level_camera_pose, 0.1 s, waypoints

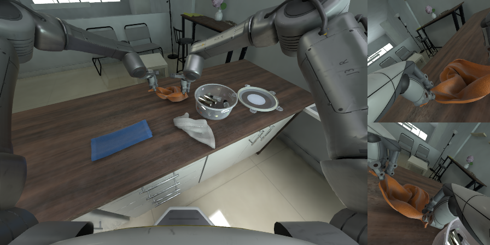R -1 425 621, -9 99 8, -5 -8 100, 0, tips 17 40 134, 25 54 136, 5 52 135, -11 51 131. L -176 426 654, 8 99 10, 0 10 -99, 0, tips 16 -38 135, 25 -54 136, 8 -55 137, -11 -51 131. Base. Head 0 49. Camera 1379, 0 75 66, 100 0 0
R500606405491599508495492600000t500500500i500500500m500500500r500500500 L456606413508599510500510401000t500500500i500500500m500500500r500500500 B500500500 E500500

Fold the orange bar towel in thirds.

R500607405491599507494492600000t505540479i493476487m501488493 L456607414508599510500510401000t506456477i493523488m497515491 E504498
